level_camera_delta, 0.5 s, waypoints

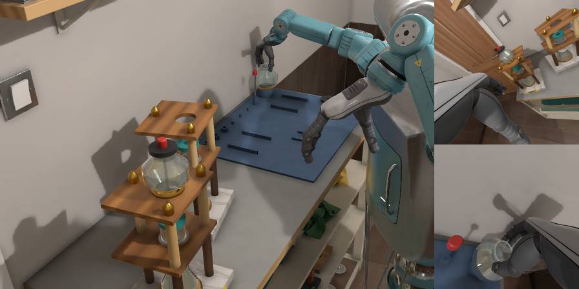R 144 747 1896, 0 100 0, -50 0 87, 43, tips 15 16 125, 24 74 126, 6 75 125. L 191 477 794, 0 100 0, 100 0 8, 96, tips 15 12 123, 21 -106 124, 4 -106 125. Base. Camera 878, -3 50 87, 100 6 0

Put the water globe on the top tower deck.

R500486500500500500482t502525495i499487497m500488496 L500500500 B500500500
